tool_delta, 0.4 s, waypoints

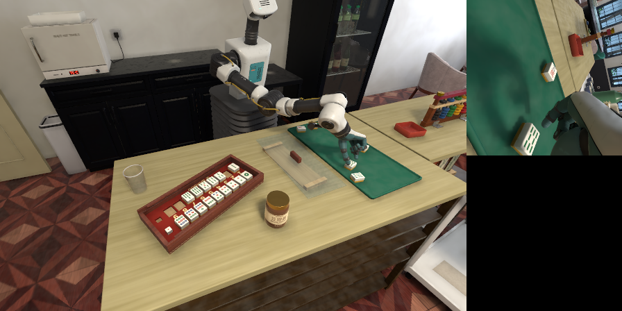R 451 564 722, 26 88 -39, 78 5 63, 28, tips 15 17 124, 15 76 126, 6 44 74, -10 40 66, -22 39 60. Base. Camera 611, -2 60 80, 100 3 0

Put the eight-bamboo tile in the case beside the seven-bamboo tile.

R508502512499500499503t500498500i500502500m500500500r500500500l500500500 B500500500
